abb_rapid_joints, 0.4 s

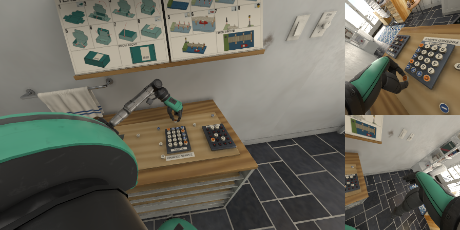R joints 130 29 -71 89 -96 106 -122, 482 -72 1281, 0 0 -100, 100 0 0, 96, tips 15 -12 123, 21 106 124, 4 106 125, -13 107 122, -28 104 102. L joints 26 54 -4 80 88 -89 -74, 477 416 821, 0 1 -100, -35 94 1, 6, tips 15 -30 124, 16 -59 125, 7 -45 63, -10 -42 56, -22 -42 51. Torso joints 224. Base. Head 43 34. Camera 129 61 1283, 51 56 -65, 67 -73 -10
T_ROB_R: MoveAbsJ [129.6,29.2,-70.6,88.8,-95.8,106.3,-122.1], vmax, fine, tool0;
T_ROB_R: g_MoveTo 96.0;
T_ROB_R: Set_thumb [14.9,-12.0,123.1];
T_ROB_R: Set_index [21.1,105.6,124.2];
T_ROB_R: Set_middle [3.9,106.3,125.3];
T_ROB_R: Set_ring [-12.5,106.7,121.6];
T_ROB_R: Set_little [-28.1,104.4,102.2];
T_ROB_L: MoveAbsJ [26.3,54.3,-3.7,79.6,88.2,-88.9,-73.8], vmax, fine, tool0;
T_ROB_L: g_MoveTo 6.3;
T_ROB_L: Set_thumb [14.7,-30.4,124.3];
T_ROB_L: Set_index [16.0,-58.6,125.3];
T_ROB_L: Set_middle [6.6,-44.9,63.1];
T_ROB_L: Set_ring [-10.3,-42.0,56.2];
T_ROB_L: Set_little [-21.7,-41.5,51.4];
Set_torso [224.4];
Set_base [0.0,0.0,0.0];
Set_head [43.0,34.4];

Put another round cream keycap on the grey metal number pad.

T_ROB_R: MoveAbsJ [129.6,29.3,-70.6,89.0,-95.7,106.3,-122.0], vmax, fine, tool0;
T_ROB_L: MoveAbsJ [61.3,31.8,-30.2,51.0,77.4,-109.0,-107.8], vmax, fine, tool0;
T_ROB_L: g_MoveTo 0.0;
T_ROB_L: Set_thumb [15.8,-41.3,120.6];
T_ROB_L: Set_index [17.6,-48.9,122.5];
T_ROB_L: Set_middle [6.6,-44.9,63.0];
T_ROB_L: Set_ring [-10.5,-42.2,56.0];
T_ROB_L: Set_little [-21.3,-41.5,51.3];
